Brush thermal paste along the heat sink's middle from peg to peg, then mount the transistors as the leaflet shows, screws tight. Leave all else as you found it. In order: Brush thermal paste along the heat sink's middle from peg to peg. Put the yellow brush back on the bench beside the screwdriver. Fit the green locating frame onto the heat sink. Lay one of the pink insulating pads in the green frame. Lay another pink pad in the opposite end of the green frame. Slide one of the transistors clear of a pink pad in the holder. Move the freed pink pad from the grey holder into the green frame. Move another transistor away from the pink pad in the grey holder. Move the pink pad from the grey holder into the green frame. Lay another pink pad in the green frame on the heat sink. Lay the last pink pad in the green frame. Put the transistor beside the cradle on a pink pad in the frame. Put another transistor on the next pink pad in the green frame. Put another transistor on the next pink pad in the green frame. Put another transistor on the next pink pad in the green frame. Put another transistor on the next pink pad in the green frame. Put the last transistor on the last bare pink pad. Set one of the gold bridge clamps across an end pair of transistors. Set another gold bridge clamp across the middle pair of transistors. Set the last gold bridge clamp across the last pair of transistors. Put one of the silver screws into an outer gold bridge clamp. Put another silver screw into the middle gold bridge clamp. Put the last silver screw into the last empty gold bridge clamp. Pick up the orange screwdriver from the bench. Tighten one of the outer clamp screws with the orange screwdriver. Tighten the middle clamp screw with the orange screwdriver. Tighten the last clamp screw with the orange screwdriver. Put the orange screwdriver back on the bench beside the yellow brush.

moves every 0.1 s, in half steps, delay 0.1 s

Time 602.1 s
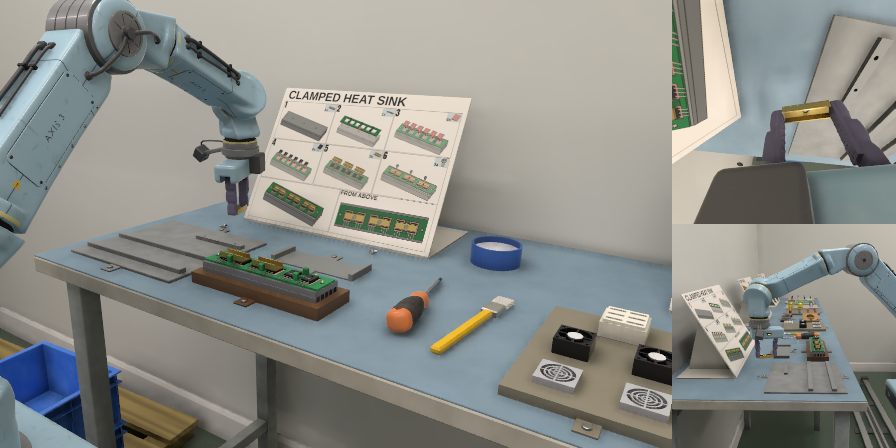C516 R457568514500600503485503401046e422486443

R540492393498452500500
R538492395498452498500
R538492395496454498500
R538492395496454500500
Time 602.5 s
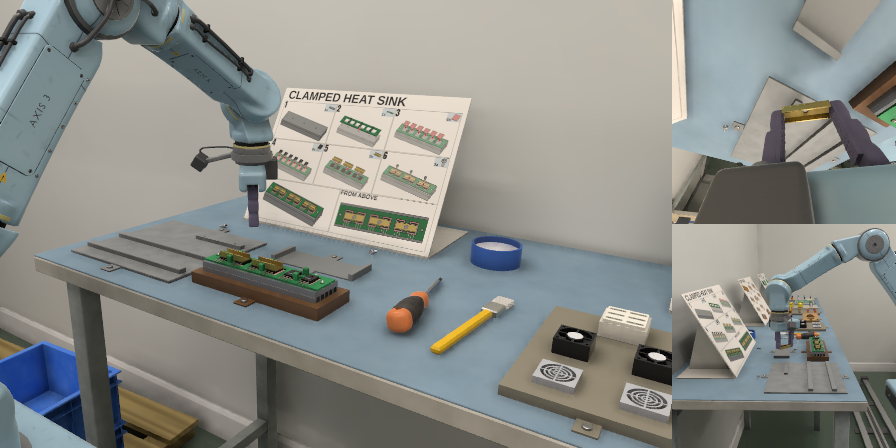C516 R465566490500600502521502402046e425477427

R538492393498452500500
R538492395498454500500
R538492395498454498500
R538494397498454498500
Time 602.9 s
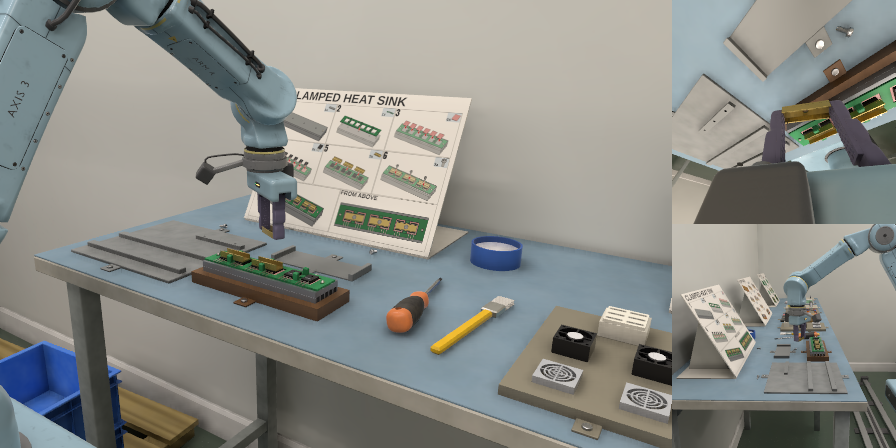C516 R473564467499600501554501416046e426471413

R536492399498456500500
R532494411498460500500
R525500430500468500500
R517506452500478500500
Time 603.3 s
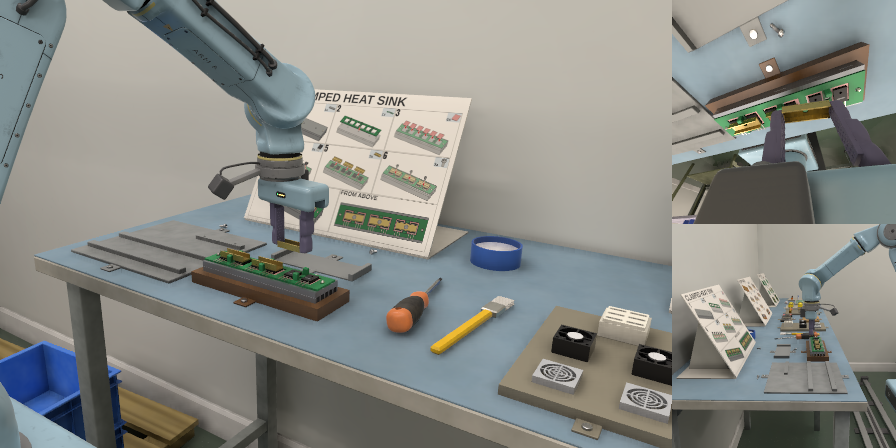C516 R480563446500600500578500437046e425468403

R510516474498488498500
R502520492
R500518500500500500500
R500512500
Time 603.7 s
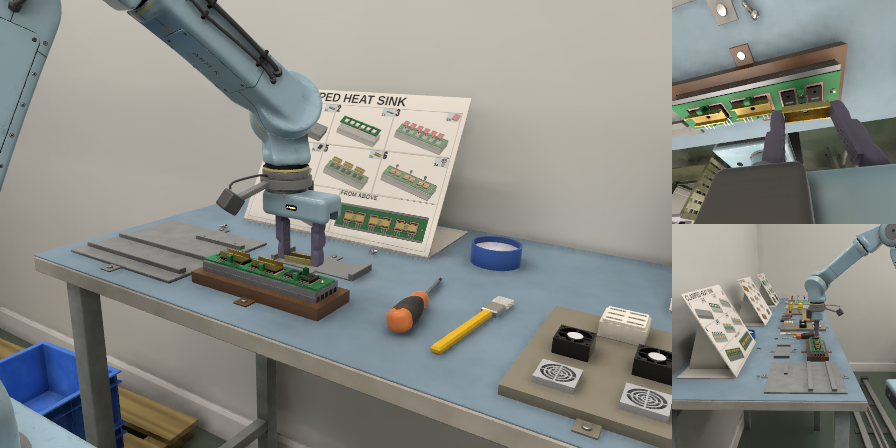C516 R482566441500600500583500444046e427469402

hold
hold
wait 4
R500502500
R500504502502500502500
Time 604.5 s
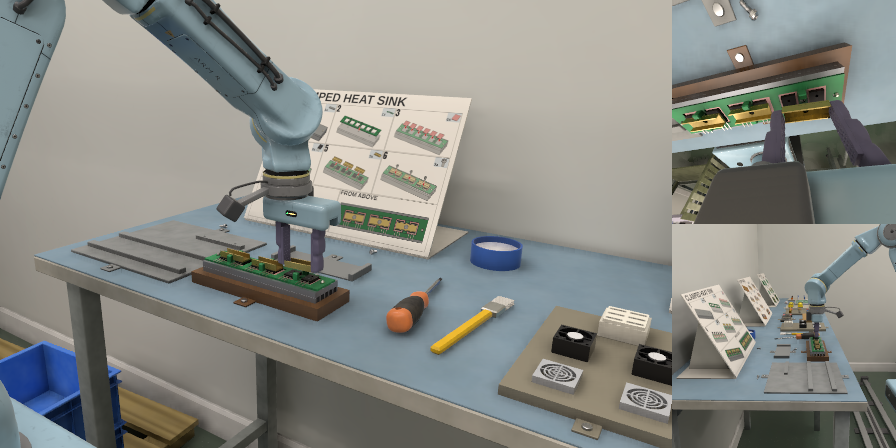C516 R482567441500600500582500443046e427469403

R500506502504500504500
R502506502504500504500
R500506500
R500506500
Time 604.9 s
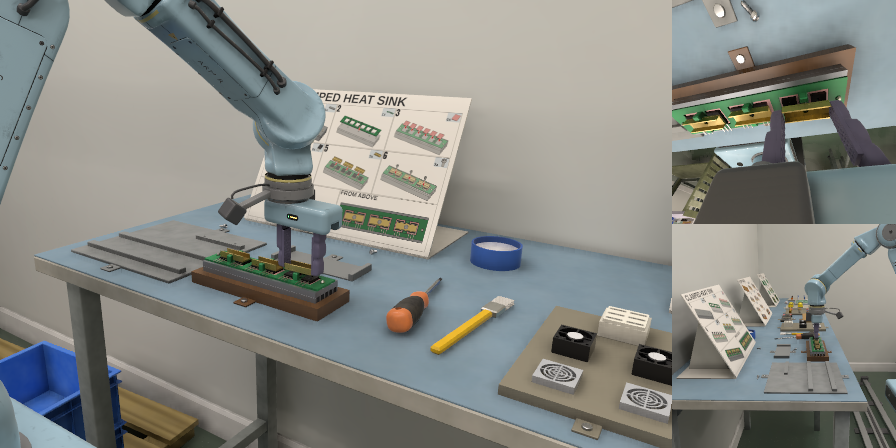C516 R482568442497600502582503443046e429469403

R500506500
R500508500
R500506500
R500504500
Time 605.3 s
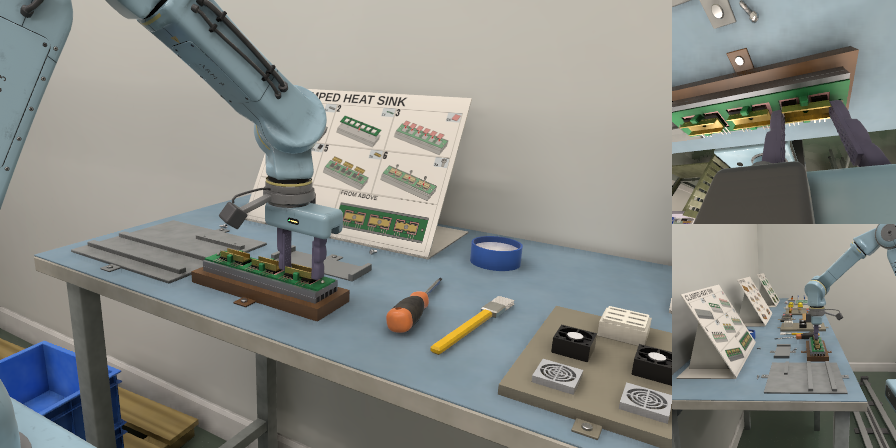C516 R482570442497600502582503443046e429470403

hold
hold
R500502500500500502510
R500502500500500502504
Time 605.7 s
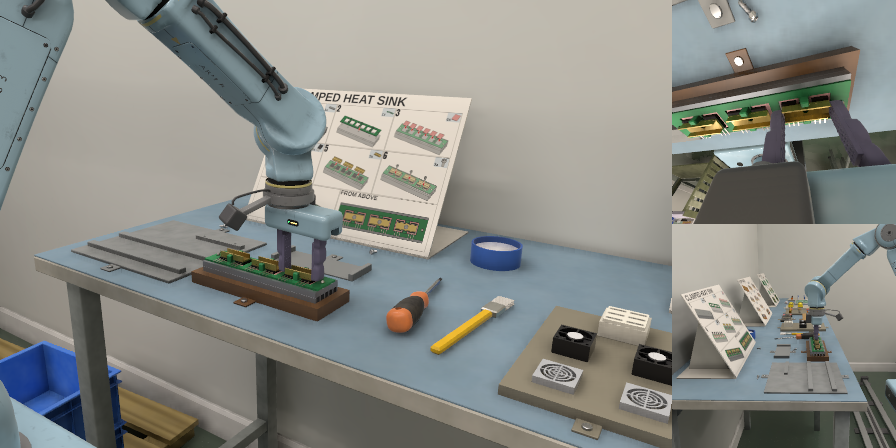C516 R482570442497600502582503443046e429470403

hold
hold
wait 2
R502494500
R500486500
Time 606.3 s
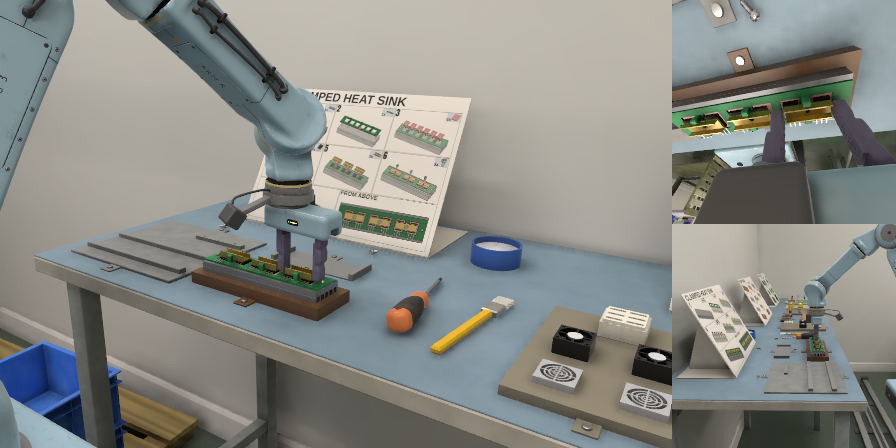C516 R482569442497600502582504443050e429470403

R500472500500498500500
R502464504500494500466
R508476514500482498500
R512500526500468498500
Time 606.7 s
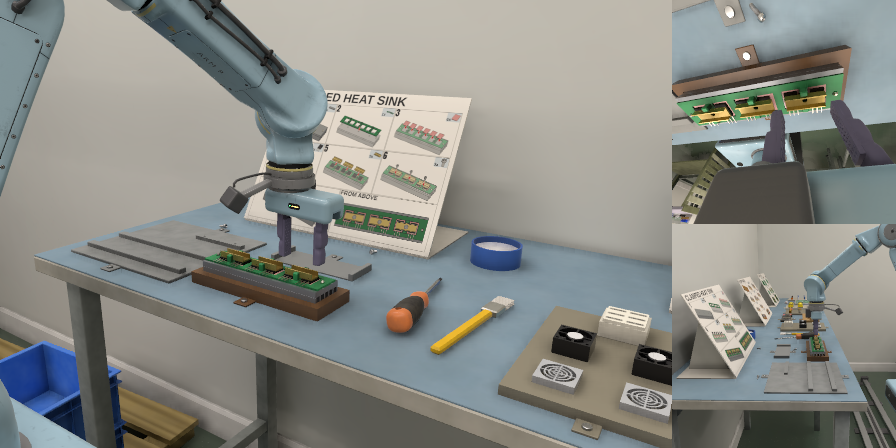C516 R482564443497600502586503449036e427469402

R519518542498450498500
R525524552498438496500
R525526552498438496500
R523522546500444496500
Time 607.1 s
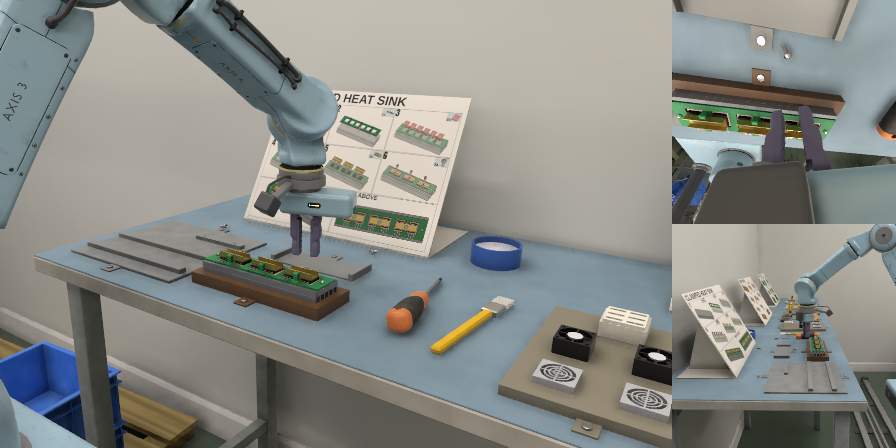C516 R487568453499600500599501489016e436473408

R517518534500460498500
R510514520500474498500
R504512508
R502508502
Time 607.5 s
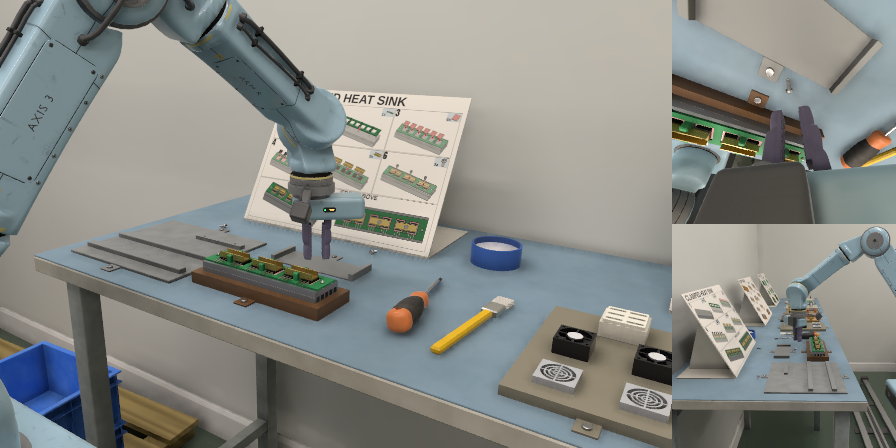C516 R490572458500600500599500510016e440477410

R500506500500500500500
R500504500
hold
R500502500
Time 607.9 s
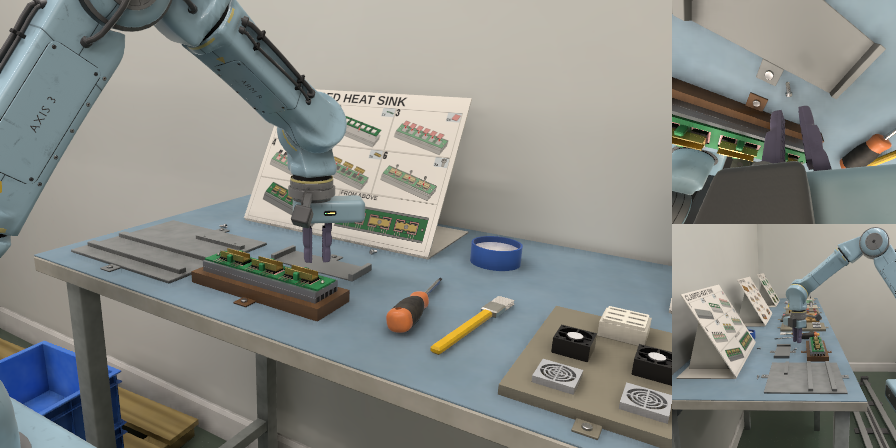C516 R490573458500600500599500510016e440477411

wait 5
R500506502500502500500
R500512502500506500500
R502520502500510500500
R502524504500512500500
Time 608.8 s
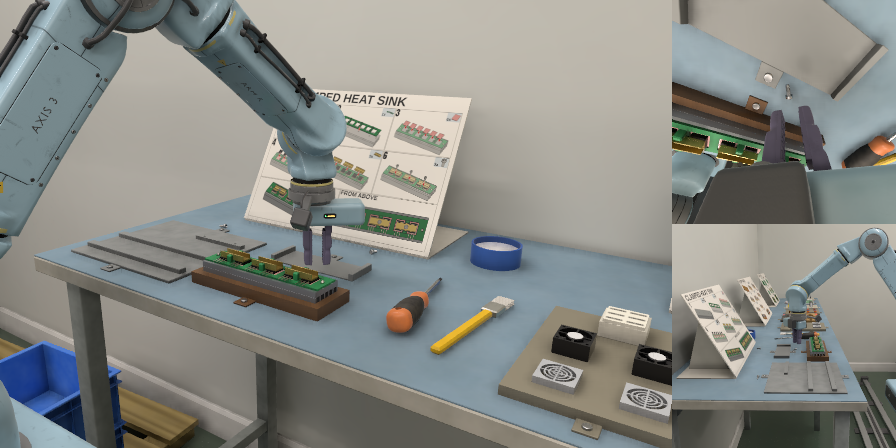C516 R490574458500600500600500507016e441478412

R500524504500508500500
R500518500
R502512498
R500508500
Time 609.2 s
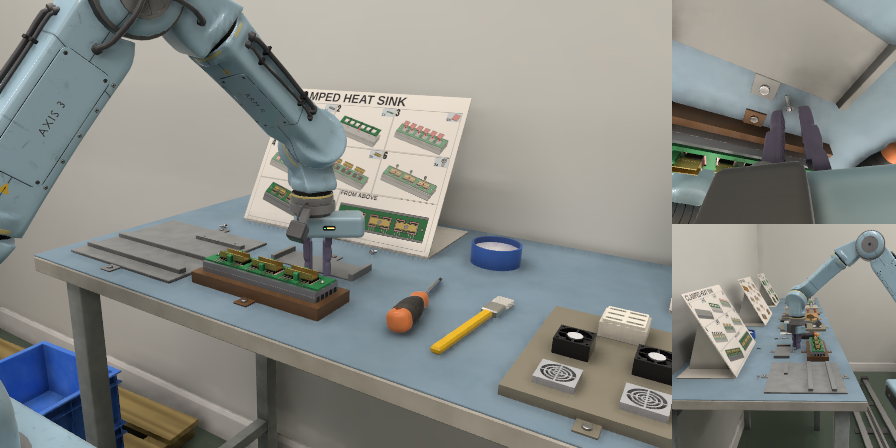C516 R490579459500600500600500503016e443479413

R500504500
hold
R500500500500500500492
hold
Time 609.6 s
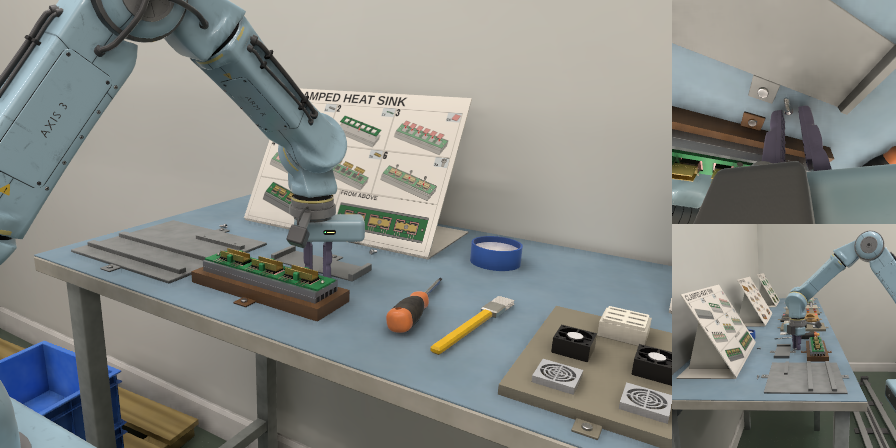C516 R490580459500600500600500503016e443479413

hold
hold
hold
hold
R500488500
